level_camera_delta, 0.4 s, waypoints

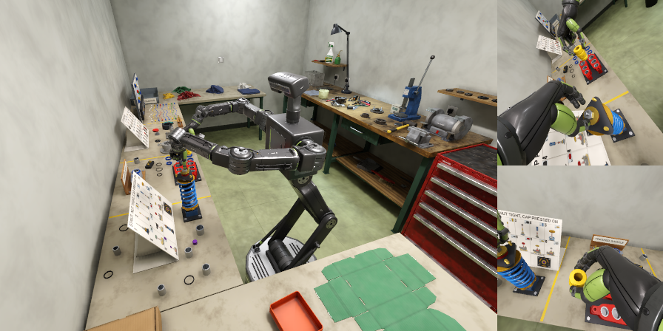R -359 621 1271, 9 87 -49, -99 1 -17, 31, tips 15 22 124, 24 67 125, 6 68 125, -10 43 56, -22 42 51. L -325 609 1026, 0 100 -1, 40 -1 -91, 30, tips 15 -24 124, 24 -69 125, 6 -69 125, -10 -40 66, -21 -39 59. Base. Camera 929, 0 51 86, 100 0 0

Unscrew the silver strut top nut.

R500500501500501500485t502521495i499489498m499490496r500499501l501499501 L500527501500500500501t500500500i500499500m500500499r500500500l500500499
